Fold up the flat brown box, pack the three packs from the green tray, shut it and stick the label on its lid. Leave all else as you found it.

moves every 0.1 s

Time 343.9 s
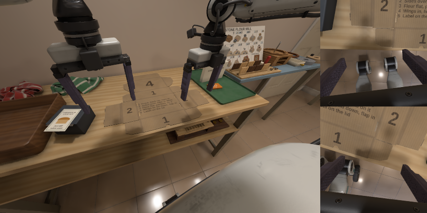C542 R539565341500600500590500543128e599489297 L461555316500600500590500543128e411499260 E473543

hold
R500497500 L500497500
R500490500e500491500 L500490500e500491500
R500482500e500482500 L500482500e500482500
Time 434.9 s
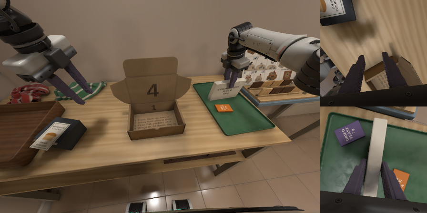C545 R600587379530595506520500402034e586523300 L433561326507599515523484596039e375508264 E497546

R500500500500500500496
R500500500500500500496
R500500500500500500496
hold
R500500500500500500496
hold
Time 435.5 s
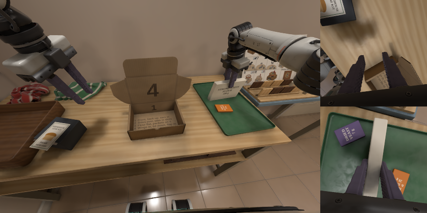C545 R600587379530595506520500402028e586523300 L433561325507599515523484596039e375508264 E497546

R500494500
R500484500
R500471500
R499459500
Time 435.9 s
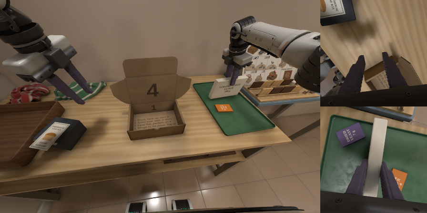C545 R600581379530595506520500402028e585520299 L433560325507599515523484596039e375508264 E497546

R498455499
R496455496
R495463490501501500500
R491476483502501500500
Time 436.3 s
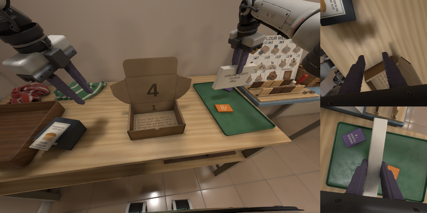C545 R599563377530595507520501402028e583512298 L433561325507599515523484596039e375508264 E497546

R489487477503501500500e536484480
R487491473503501501500e535486478
R482494466503501501500
R478498460504501501500
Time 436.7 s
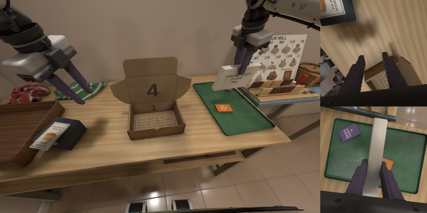C545 R592559365530595511518506402028e599506288 L433561325507599515523484596039e375508264 E497546

R476499457504502501500
R473499457504502502500
R466499462503502502500
R461499468503501501500
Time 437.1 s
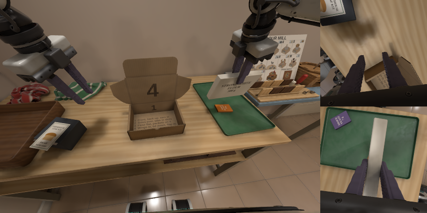C545 R580559347529594517516513402028e609506280 L433561326507599515523484596039e375508264 E497546

R456499475503501501500e491491503
R452499481502501501500e482488509
R450499488502501501500
R449499492
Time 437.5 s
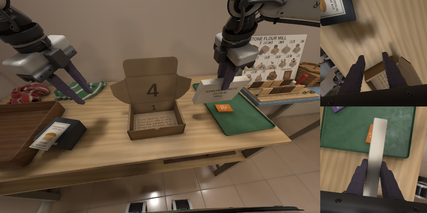C545 R559559339529594521514517403028e602501283 L433560325507599515523484596039e375508264 E497546

R449500493501500500500
R449499493502500500500
R449500492502500501500
R450500493502501501500e461492512
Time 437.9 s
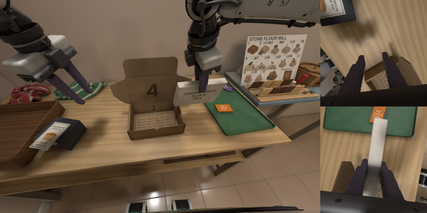C545 R537560336528593522514519403028e586498291 L433560325507599515523484596039e375508264 E497546

R450499493502501500500e459493510
R450499493502500500500e458495508
R450499493502500501500e457496505
R450499493502500501500e456497503
